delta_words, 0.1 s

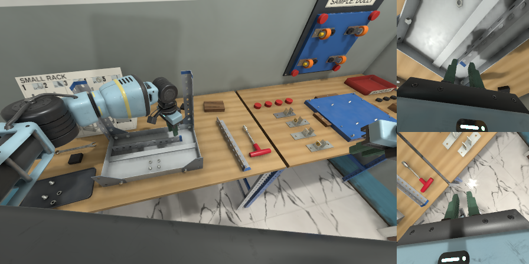R 450 339 227, 12 94 32, 94 0 -34, 19. L -113 489 435, 1 100 -1, -66 1 75, 27. Base. Head 5 49. Camera 576, 0 75 66, 100 0 0

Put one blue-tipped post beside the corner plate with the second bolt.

R right 0 L right 7 down 5 away 2 cw 13 E500500
